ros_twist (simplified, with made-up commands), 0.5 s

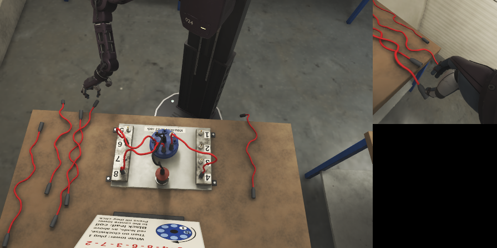R 445 -346 880, 22 10 -97, 63 -78 6, 33, tips 13 16 104, 20 62 105, 5 62 105, -8 34 56, -18 33 50. Base. Camera 877 329 2069, -42 -16 -90, -51 85 8

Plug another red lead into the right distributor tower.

twist: {linear: {x: 0.002, y: -0.001, z: -0.041}, angular: {x: 0.01, y: -0.03, z: 0.06}}
gripper: {position: 0.033}
thumb: {thumb_x: 0.000, thumb_y: 0.000, thumb_z: 0.000}
index: {index_x: 0.000, index_y: 0.000, index_z: 0.000}
middle: {middle_x: 0.000, middle_y: 0.000, middle_z: 0.000}
ring: {ring_x: 0.000, ring_y: 0.000, ring_z: 0.000}
little: {little_x: 0.000, little_y: 0.000, little_z: 0.000}
cmd_vel: {linear: {x: 0.000, y: 0.000}, angular: {z: 0.000}}
